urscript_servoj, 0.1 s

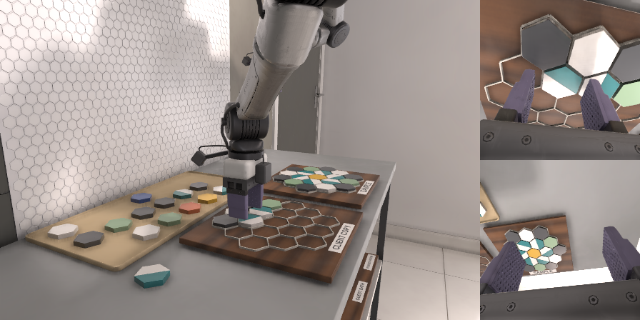R joints 14 57 -64 137 35 -88 71, 229 -231 266, 0 0 -100, 0 -100 0, 94. L joints -35 40 -36 106 7 -55 48, 58 281 53, 0 0 -100, 1 -100 0, 57. Torso joints 678. Base. Camera -243 872 309, 46 -86 -23, -88 -47 0
servoj([0.2466, 0.9891, -1.1176, 2.3853, 0.6116, -1.5320, 1.2448]) # right
rq_move(0) # right
servoj([-0.6137, 0.7027, -0.6218, 1.8518, 0.1177, -0.9634, 0.8366]) # left
rq_move(101) # left
set_torso([0.678])
set_base([0.000, 0.000, 0.0000])

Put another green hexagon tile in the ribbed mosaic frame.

servoj([-0.5336, 0.7498, -0.6192, 1.8449, 0.2233, -0.9834, 0.7910]) # left
set_base([0.000, 0.000, -0.0001])
